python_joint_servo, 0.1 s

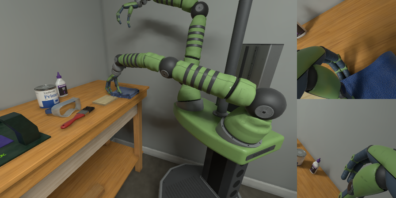R joints 43 -23 1 84 14 59 -35, 371 -590 1450, 28 -8 -96, 92 -27 29, 50, tips 15 8 146, 23 73 144, 6 73 144. L joints -54 87 19 27 -39 59 29, 486 -485 980, -17 6 -98, -74 65 17, 62, tips 15 -2 145, 23 -79 143, 6 -78 143. Torso joints 486. Camera 639 517 1324, -35 -86 -37, -93 38 1
right.servo_j([0.752, -0.398, 0.023, 1.465, 0.249, 1.022, -0.619])
right.gripper.move(0.050)
right.move_thumb(0.015, 0.008, 0.146)
right.move_index(0.023, 0.073, 0.144)
right.move_middle(0.006, 0.073, 0.144)
left.servo_j([-0.950, 1.527, 0.331, 0.464, -0.677, 1.034, 0.509])
left.gripper.move(0.062)
left.move_thumb(0.015, -0.002, 0.145)
left.move_index(0.023, -0.079, 0.143)
left.move_middle(0.006, -0.078, 0.143)
torso.move(0.486)

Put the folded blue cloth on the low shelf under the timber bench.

right.servo_j([0.752, -0.397, 0.023, 1.463, 0.249, 1.024, -0.619])
right.move_middle(0.006, 0.072, 0.144)
left.servo_j([-0.949, 1.532, 0.331, 0.465, -0.676, 1.035, 0.509])
left.gripper.move(0.056)
left.move_thumb(0.015, -0.007, 0.146)
left.move_index(0.023, -0.075, 0.144)
left.move_middle(0.006, -0.074, 0.144)
